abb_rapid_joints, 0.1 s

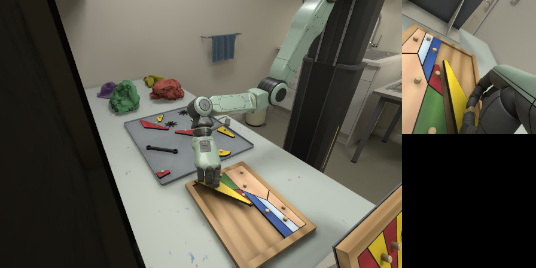R joints 2 21 76 38 -81 -67, 645 119 44, 2 7 -100, 42 90 7, 0, tips 22 42 128, 26 67 130, 8 54 76, -13 52 68. Torso joints 706. Base. Camera 940 547 566, -44 -73 -53, -85 52 -2
MoveAbsJ [1.8,21.3,76.5,37.8,-81.5,-66.8], vmax, fine, tool0;
g_MoveTo 0.0;
Set_thumb [22.5,41.8,127.8];
Set_index [25.6,67.2,130.2];
Set_middle [8.3,53.8,76.0];
Set_ring [-13.3,51.8,67.8];
Set_torso [706.0];
Set_base [0.0,0.0,0.0];

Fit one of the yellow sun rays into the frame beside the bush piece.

MoveAbsJ [2.0,21.2,75.7,38.3,-80.6,-67.7], vmax, fine, tool0;
Set_thumb [23.5,49.7,124.7];
Set_index [26.6,59.3,125.9];
Set_middle [8.4,53.6,76.2];
Set_ring [-13.3,51.9,67.8];
Set_base [0.1,0.0,0.0];
